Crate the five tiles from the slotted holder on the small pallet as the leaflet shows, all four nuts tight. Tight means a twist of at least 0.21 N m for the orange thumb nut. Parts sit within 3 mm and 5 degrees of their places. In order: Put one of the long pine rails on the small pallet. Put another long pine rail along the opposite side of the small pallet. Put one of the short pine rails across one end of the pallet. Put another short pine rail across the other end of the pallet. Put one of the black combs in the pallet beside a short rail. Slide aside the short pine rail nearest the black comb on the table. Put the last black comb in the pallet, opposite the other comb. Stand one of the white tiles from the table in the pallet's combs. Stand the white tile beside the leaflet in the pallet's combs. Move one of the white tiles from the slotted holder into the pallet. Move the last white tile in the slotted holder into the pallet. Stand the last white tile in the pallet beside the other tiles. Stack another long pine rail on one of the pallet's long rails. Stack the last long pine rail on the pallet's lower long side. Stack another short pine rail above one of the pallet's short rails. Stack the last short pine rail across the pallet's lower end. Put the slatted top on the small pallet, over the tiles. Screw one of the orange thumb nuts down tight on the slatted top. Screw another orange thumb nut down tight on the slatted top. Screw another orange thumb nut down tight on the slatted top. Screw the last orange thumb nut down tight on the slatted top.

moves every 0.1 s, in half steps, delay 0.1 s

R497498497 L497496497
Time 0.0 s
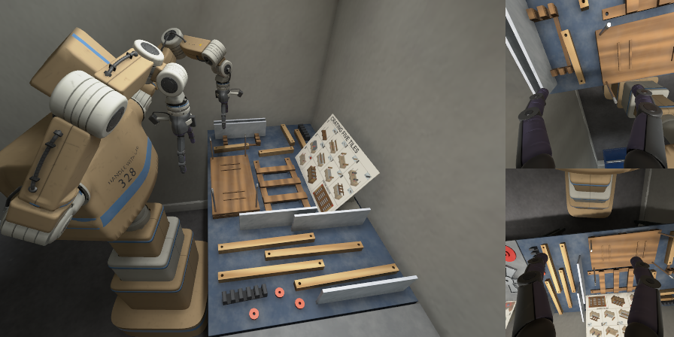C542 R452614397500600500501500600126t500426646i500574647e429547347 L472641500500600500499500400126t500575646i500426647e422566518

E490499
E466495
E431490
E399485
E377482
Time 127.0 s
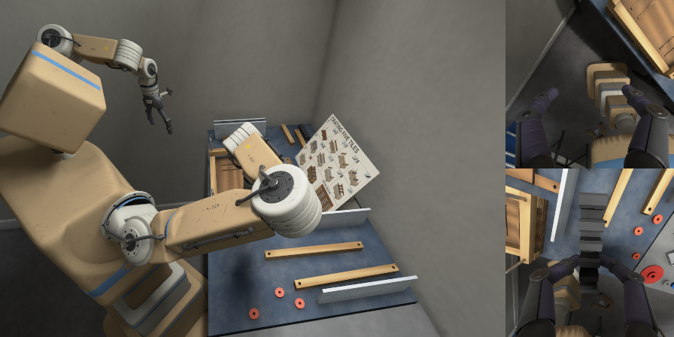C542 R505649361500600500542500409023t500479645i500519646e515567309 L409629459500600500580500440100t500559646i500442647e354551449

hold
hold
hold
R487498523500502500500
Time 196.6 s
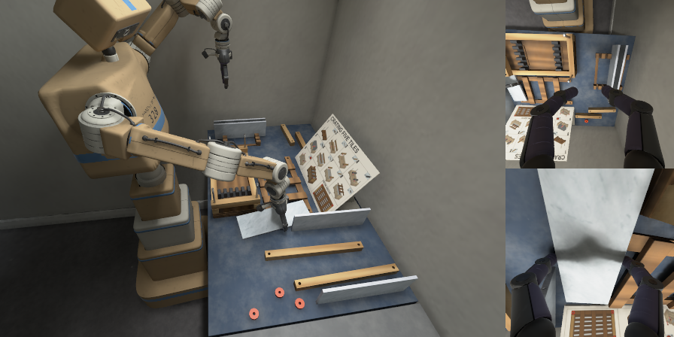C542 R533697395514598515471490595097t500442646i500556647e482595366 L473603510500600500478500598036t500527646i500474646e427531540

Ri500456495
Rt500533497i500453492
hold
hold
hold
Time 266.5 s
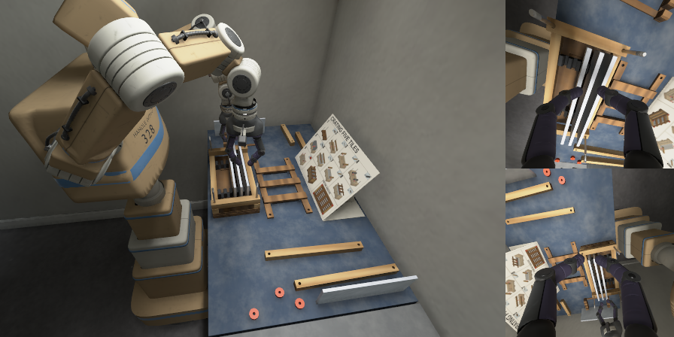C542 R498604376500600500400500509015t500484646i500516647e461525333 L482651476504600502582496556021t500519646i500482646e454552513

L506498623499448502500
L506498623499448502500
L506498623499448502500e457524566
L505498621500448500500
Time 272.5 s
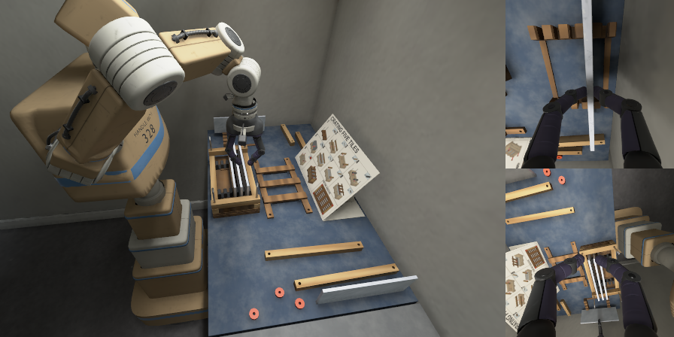C542 R498604376500600500400500509015t500484646i500516647e461525333 L487668551500600500486500599003t500511645i500491646e437573541

L497422497
L497426497
L497426497
L498426495
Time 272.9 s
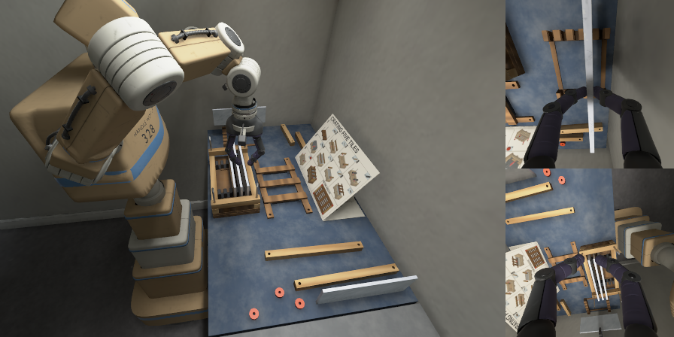C542 R498604376500600500400500509015t500484646i500516647e461525333 L487653552500600500486500599003t500511645i500491646e436566541

L496426494
L495426496e507458484
L495426496e507452479
L497426492500502500500e505456478
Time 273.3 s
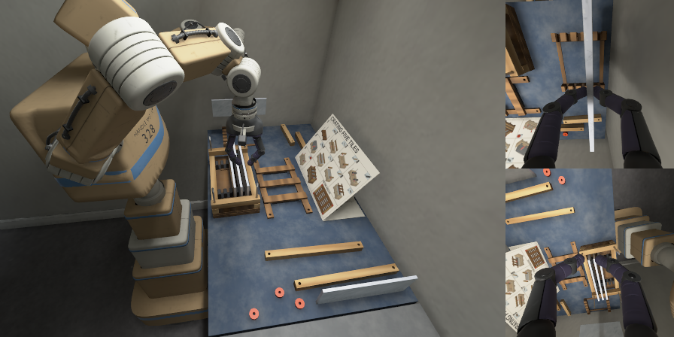C542 R498604376500600500400500509015t500484646i500516647e461525333 L487640551500600500486500599003t500511645i500491646e435557539

L495438476500510500500e504462482
L494454455500518500500e497466488
L488474433502526501500e494476493
L486486415500532500500e493482497
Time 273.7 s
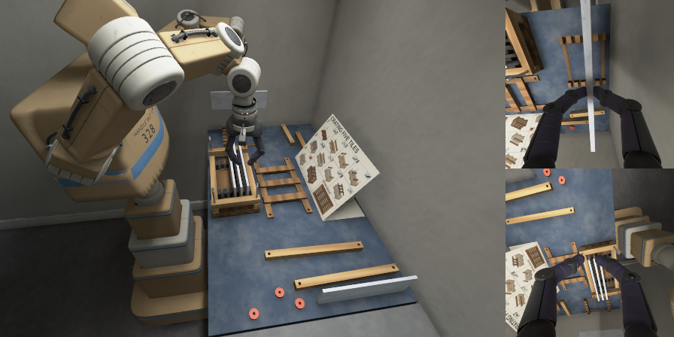C542 R498604376500600500400500509015t500484646i500516647e461526333 L486630546500600500494500600003t500511645i500491646e433551538

L486492404500538500500e498476490
L485492401500540500500e505476485
L485492401499540502500e511482481
L486492399497540501500e516488479
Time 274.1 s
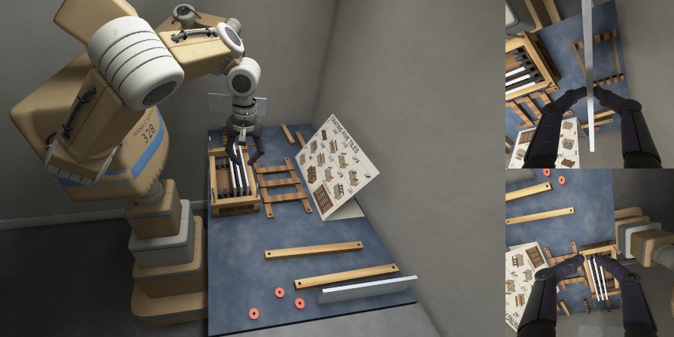C542 R498604376500600500400500509015t500484646i500516647e461526333 L484629527500600501521499598003t500511645i500491646e432547536

L488492400497540501500e522488475
L487492402498540499500e524488471
L487492402498540499500e528486467
L485492401500540500500e531488461
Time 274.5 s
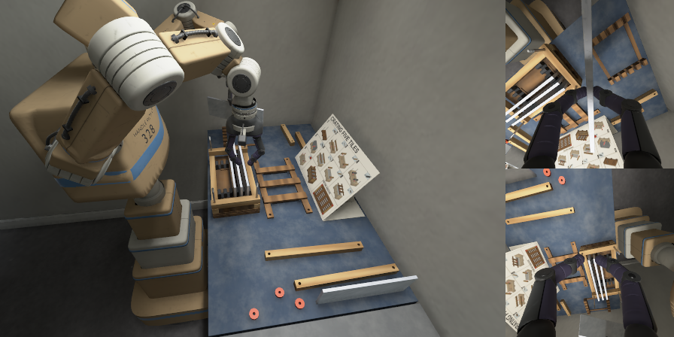C542 R498604376500600500400500509015t500484646i500516647e461526333 L482629507500600500547499588003t500511645i500491646e436544531

L487492402500540500500e533486456
L487494402499540502500e535488452
L488492405497538501500e534488449
L488492405498538499500e534490445
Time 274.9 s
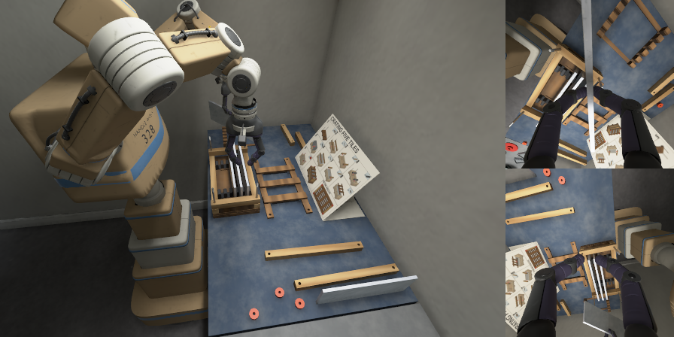C542 R498604376500600500400500509015t500484646i500516647e461525333 L479629488500600501570499571003t500511645i500491646e443541522

L486492404498540499500e532490438
L486492404500538500500e530490434
L486492404500538500500e529492430
L487492407498538499500e526494428
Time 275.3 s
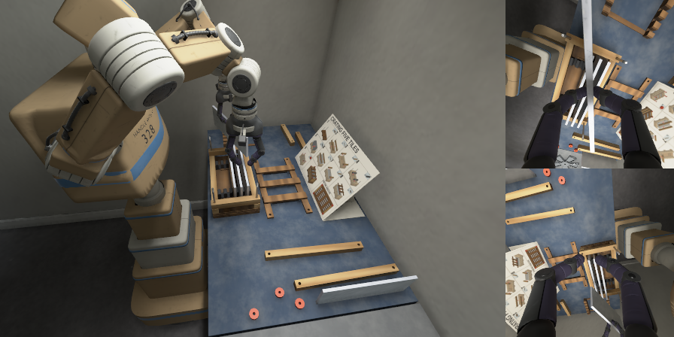C542 R498604376500600500400500509015t500484646i500516647e461526333 L477630468500600501587499549003t500511645i500491646e449539508

L487492407498540499500e522494427
L487492407498540499500e519496423
L488492424500532500500e512496435
L490492445500522500500e506498452
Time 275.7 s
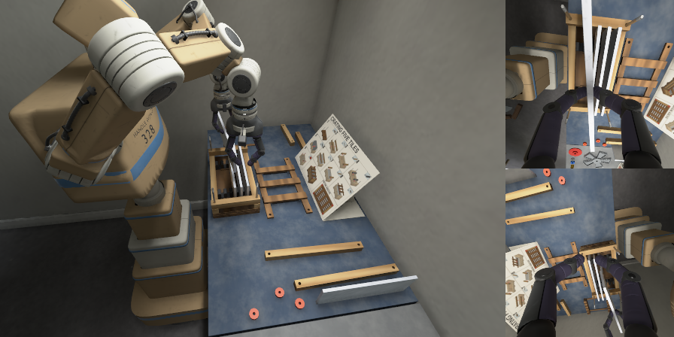C542 R498604375500600500400500509015t500484646i500516647e461525333 L475629449500600500597499523003t500511645i500491646e453538493

L493494473498512499500e503500475
Le501500492
hold
L498492504
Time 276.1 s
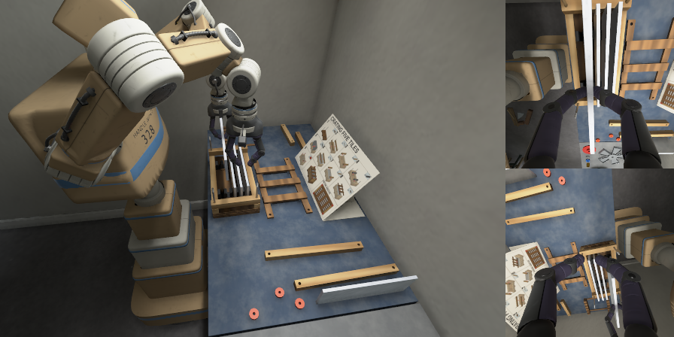C542 R498604375500600500400500509015t500484646i500516647e461525333 L474629444501600500599499516003t500511645i500491646e453538491

hold
hold
hold
hold
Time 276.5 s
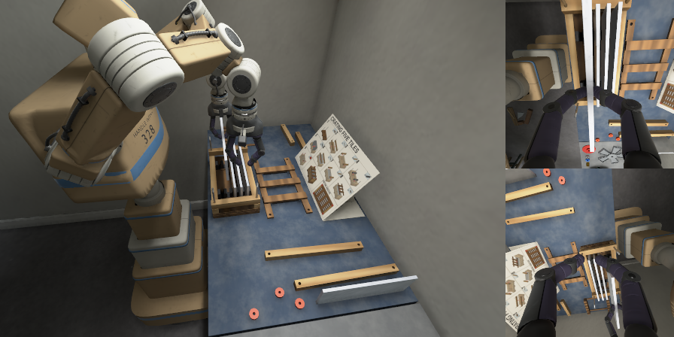C542 R498604375500600500400500509015t500484646i500516647e461525333 L475629444501600500599499516003t500511645i500491646e453538491

hold
L497494503
L496494505
hold
